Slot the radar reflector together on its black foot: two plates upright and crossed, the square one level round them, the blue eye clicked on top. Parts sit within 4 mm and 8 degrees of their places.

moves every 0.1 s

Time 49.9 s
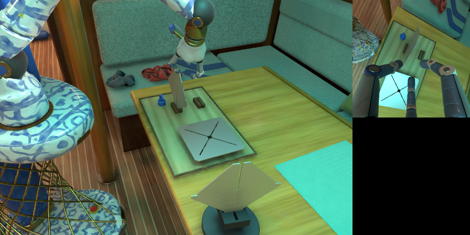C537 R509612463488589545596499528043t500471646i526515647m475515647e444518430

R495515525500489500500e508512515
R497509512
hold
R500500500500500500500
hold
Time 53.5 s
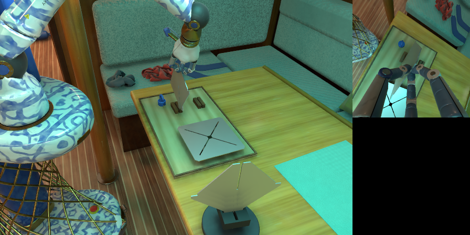C537 R505618474485589544594499535000t500491646i504503645m495503646e445521436

hold
hold
R502495492500506502500
R504490482500513504500
R506485471501521505500
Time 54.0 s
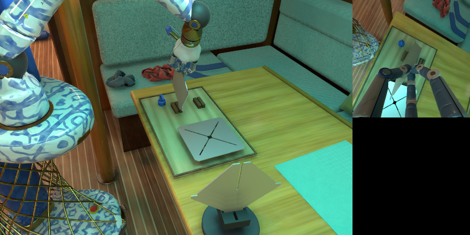C537 R506616472486588545596501529000t500491646i504503645m495503646e444520435

R508482463502528507500
R509479459503531508500e490487485
R510478457503532508500e488487486
R510478458503533507500e487488485
R510479458504532506500e487488486
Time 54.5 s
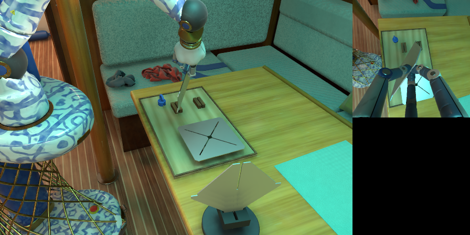C537 R512605449503585553594515470000t500491646i504503645m495503646e438513426

R509479457504532505500
R509479457504533504500
R509479458504533503500
R509479459504533501500
R509479459504533500500
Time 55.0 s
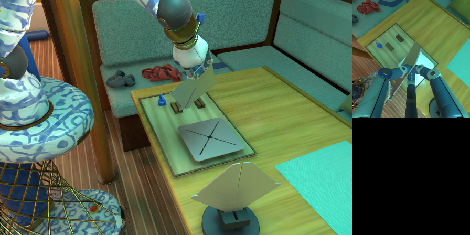C537 R518594426531581549559525423000t500491646i504503645m495503646e429506420

R508479460504533499500
R509479461502533498500
R509480463500532497500
R509480463498533496500
R509480463497534496500
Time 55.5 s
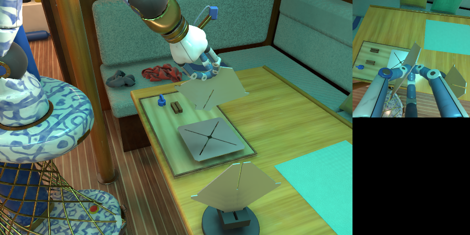C537 R523583404558578525505527404000t500491646i504503645m495503646e418501417

R509481464496533496500e486496510
R510482465494533497500
R511482465492533498500
R511481466491533498500
R511481466490533500500e531526558
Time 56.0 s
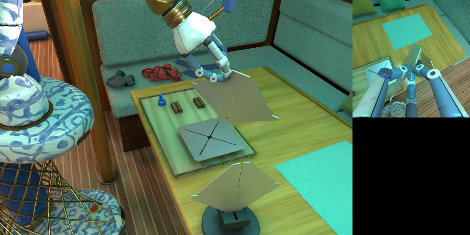C537 R528573383563575479449520416000t500491646i504503645m495503646e417502429

R512480467490533501500
R513480468490533503500
R512483469490532504500
R511489471491531506500
R509496476492528507500
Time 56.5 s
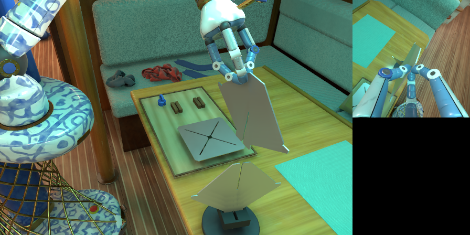C537 R533563365533571438410505458000t500491646i504503645m495503646e444526447

R507504482493522505500
R504510489495516504500
R501507496497509502500
R500503499
hold
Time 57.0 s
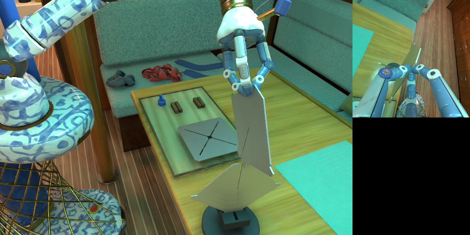C537 R534566360511568428402497482000t500491646i504503645m495503646e457539443

hold
R501503504496499499500
R501506507492498499500
R501508507
R500511502
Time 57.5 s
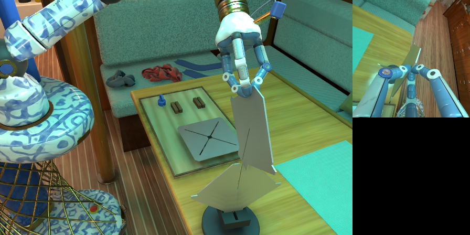C537 R535569362513563423402497480000t500491646i504503645m495503646e456542448

R500521499499500500500
R500530500
R500536500
R499538499
R499531500
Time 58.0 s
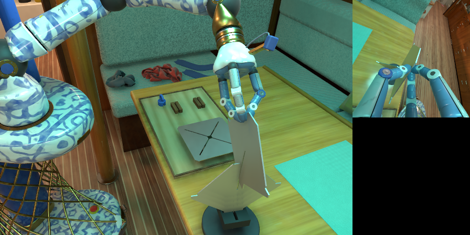C537 R535585361513562423402496480000t500491646i504503645m495503646e457549452

R500522501
R500517500
R500512500
R499506500
hold
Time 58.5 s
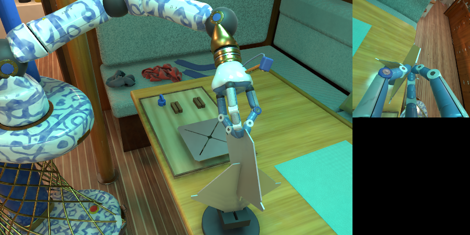C537 R535594361513562423402496480000t500491646i504503645m495503646e458553454

hold
hold
R500509500
R500520499
R500528499
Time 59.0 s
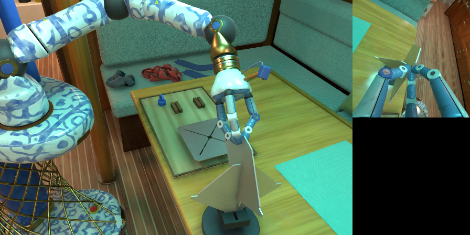C537 R535600361513562423402496480000t500491646i504503645m495503646e458555454

R500530499499500499500
R500525499
R500519500
R499514500
R499512500
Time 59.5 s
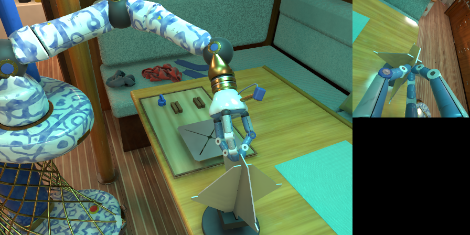C537 R535611361514561422402497480000t500491646i504503645m495503646e460561455

R500511500
R500510500
R500506500
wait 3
Rt500517490i480488484m521488484
Rt500499500i499500500m501500500
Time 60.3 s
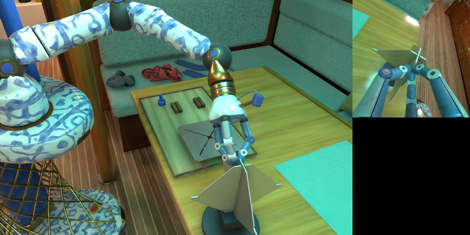C537 R535615361514561422402497480000t500491646i504503646m495503646e460564456

Ri501500500m499500500
Rt500499500i501500500m499500500
Rt500499499i501500499m499500499
R499498501t500498499i501500499m499501499
R498492510t500491500i508504500m492504500
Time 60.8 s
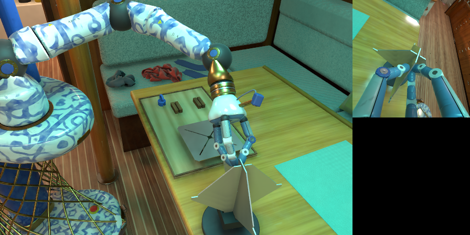C537 R535614361514561422402497480005t500487646i508505646m492505646e460563456

R495487518501500500500t500496500i504502500m496502500
R488490517505499498500t500493501i508504501m492504501
R482499510508497495500t500491500i511506500m490506500
R475514495510495494500m490505500
R470526484512494494500t500495500i507504500m493504500
